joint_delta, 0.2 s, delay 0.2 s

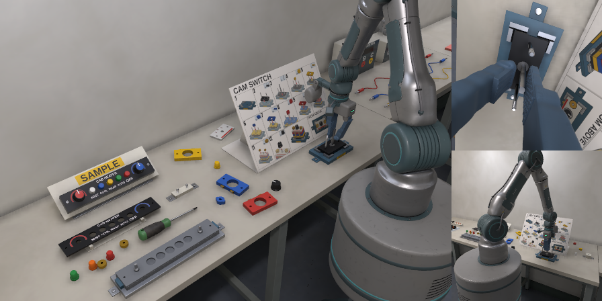R joints 18 29 128 0 22 63, 428 -132 73, 1 -1 -100, 99 16 1, 16. Torso joints 169. Base. Camera -496 857 956, 69 -41 -59, -51 -86 0

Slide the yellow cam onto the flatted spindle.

R503460497501544496523 B500500500
